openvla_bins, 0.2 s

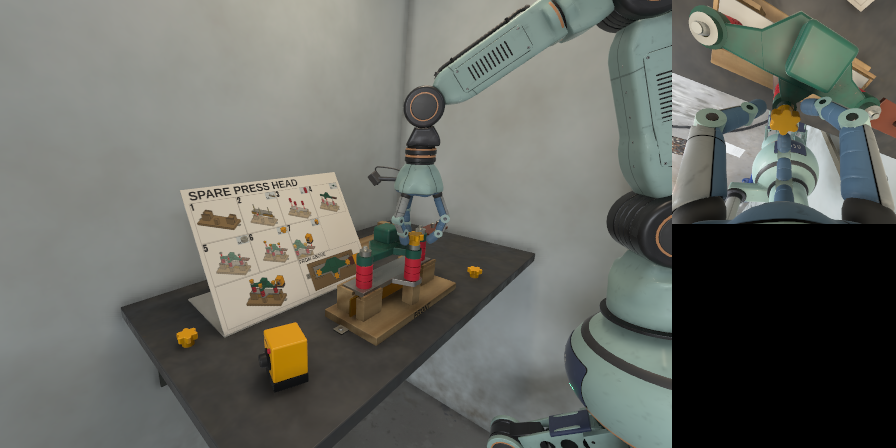R 165 23 686, 0 96 29, 76 -19 62, 46, tips 0 -31 147, 27 15 146, -27 16 146. Base. Camera 391, 1 -96 -29

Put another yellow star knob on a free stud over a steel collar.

128 124 127 128 128 128 83 128 128 128 128 128 128 128 128 128 128 128 128
